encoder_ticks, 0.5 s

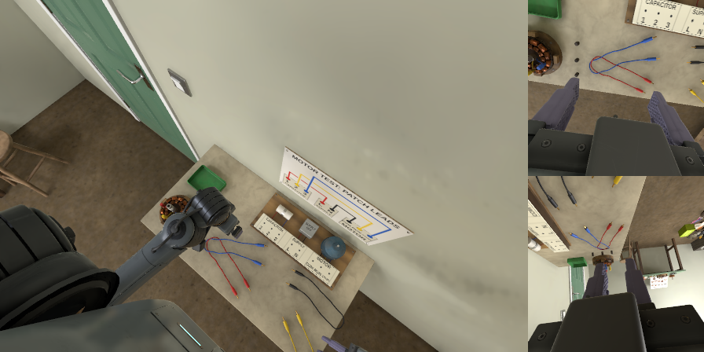R joints -27 52 -15 106 -64 -1 169, 158 -223 1075, -15 69 -71, -98 -21 0, 26. L joints -33 5 -8 133 1 -99 9, 239 214 1148, 0 0 -100, 0 -100 0, 94. Torso joints 786. Base. Head 39 68. Camera 204 35 1893, 29 23 -93, 62 -78 0
1746,2635,1876,3259,1324,2037,3968,26,1673,2109,1957,3558,2056,918,2149,94,786,0,0,2048,2487,2827

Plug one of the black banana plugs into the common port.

1747,2634,1875,3259,1324,2037,3968,26,1620,2238,1875,3553,2105,1116,2388,54,786,0,0,2048,2487,2827
